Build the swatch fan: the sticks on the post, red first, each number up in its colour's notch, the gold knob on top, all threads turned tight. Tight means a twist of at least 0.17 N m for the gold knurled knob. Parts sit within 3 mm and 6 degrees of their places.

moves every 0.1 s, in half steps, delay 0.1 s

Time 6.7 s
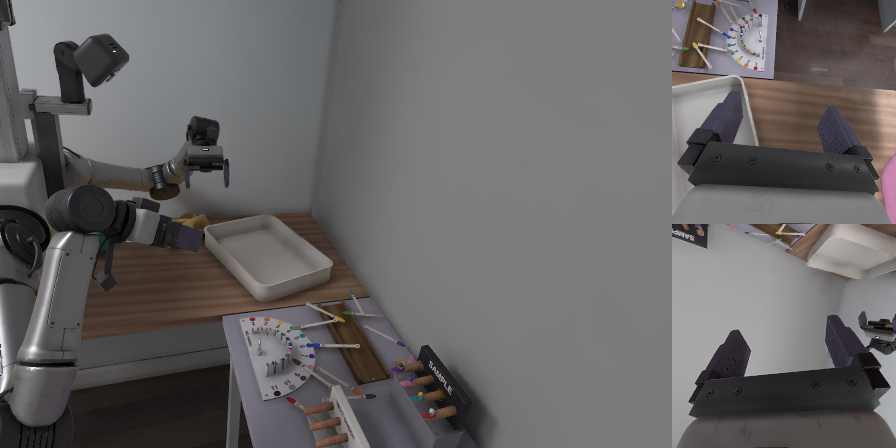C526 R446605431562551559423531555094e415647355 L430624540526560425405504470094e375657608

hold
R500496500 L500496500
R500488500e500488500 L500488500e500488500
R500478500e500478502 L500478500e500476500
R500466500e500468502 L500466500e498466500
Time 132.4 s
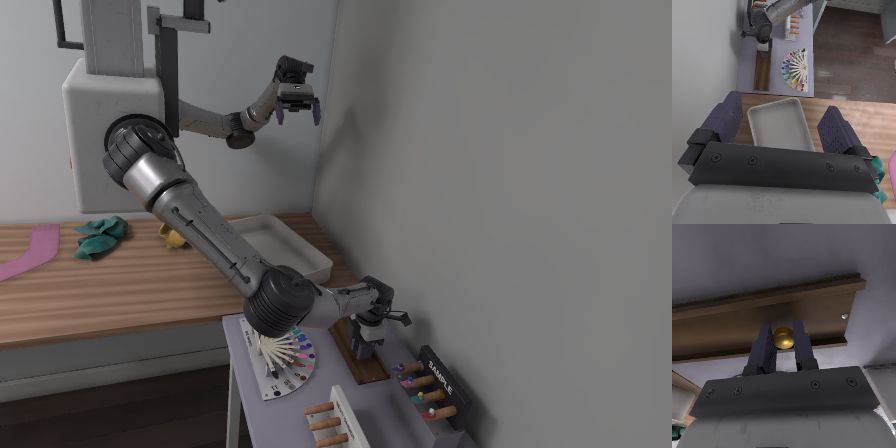C526 R547694469500600500541500409023e495621414 L488577563526560424405504470094e433610631

R452446493500418500500
R444466494500404502500
R440482495500400502500
R440488495500398500500e490476468
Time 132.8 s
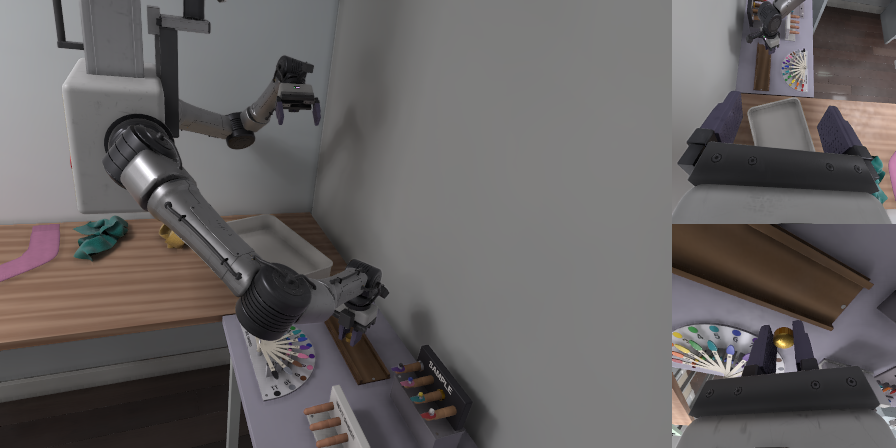C526 R537684468500600500587500451023e493614405 L488577563526560424405504470094e433610631

R442494494500398500500e490476470
R442496494500398500500e490480474
R442498496500398502500
R442498496500398502500
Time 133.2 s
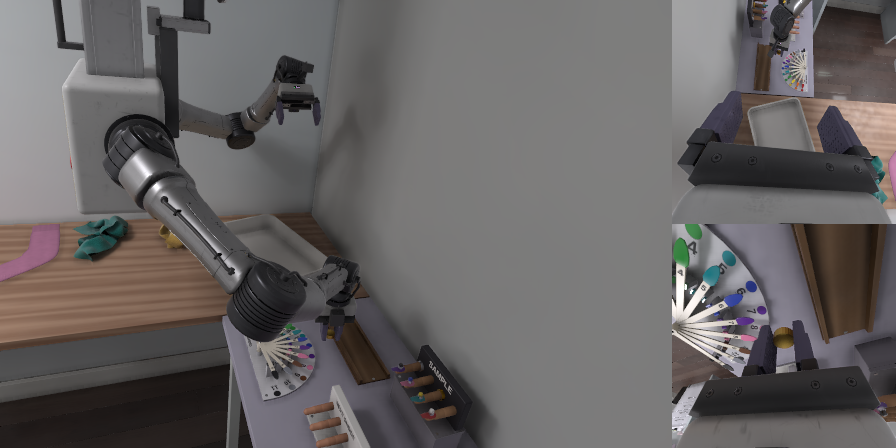C526 R524683467501600500597500525023e490609398 L488577563526560424405504470094e433610631

R442498494500400500500
R440498493500400500500
R440498493500398500500
R442498496500398500500
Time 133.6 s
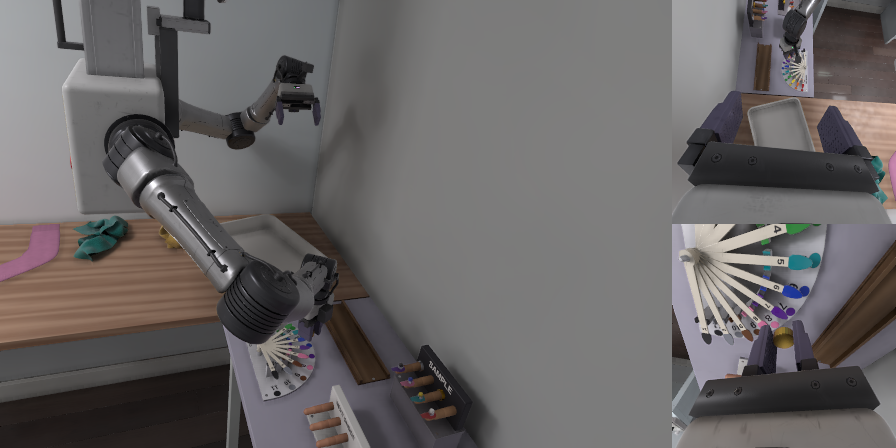C526 R511682466500600500553500585023e488607394 L488577563526560424405504470094e433610631

R442498494500398500500
R442498494500398502500e494486487
R442498494500398502500e497486492
R442500494500398500500e495490491
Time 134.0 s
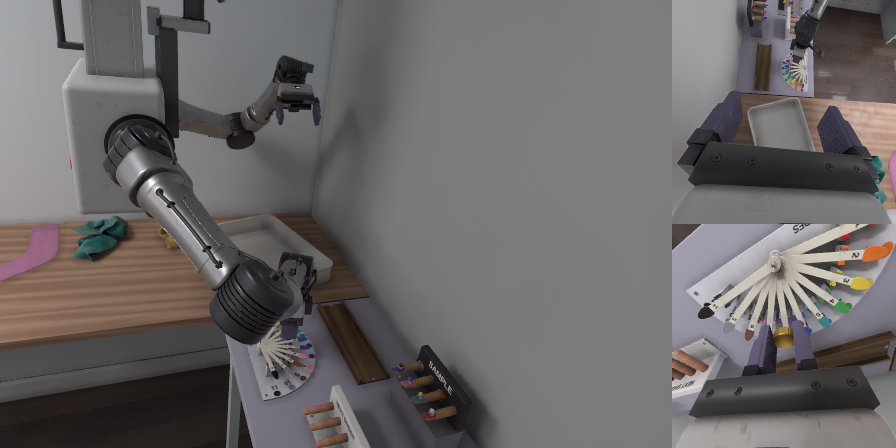C526 R498682464500600500478500598023e486604390 L488577563526560424405504470094e433610631

R442506494500402500500e493496491
R448510497500410500500e498498498
R458514498500426502500e500502500
R470516498500446502500
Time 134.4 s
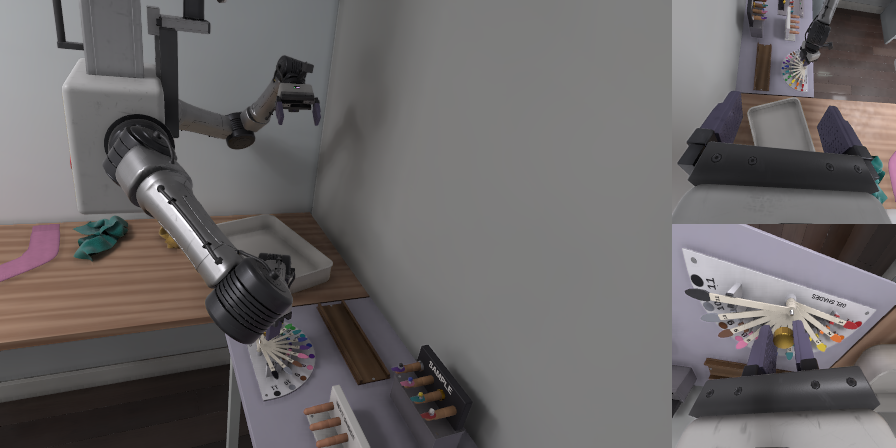C526 R486683463501600500420500561023e485603389 L488577563526560424405504470094e433610631

R482516497500468500500
R492512499
R498508500500498500500
hold
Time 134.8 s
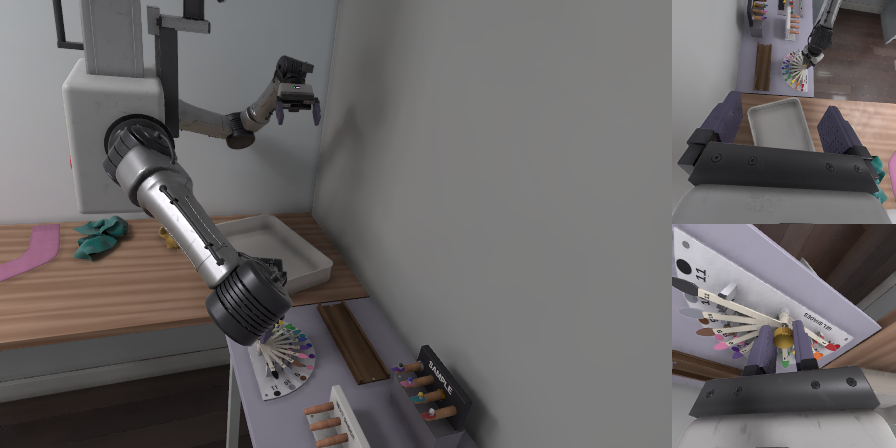C526 R483686463500600500410500543023e485604389 L488577563526560424405504470094e433610631

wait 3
R502502500
R502504500
R502506500
R500506500
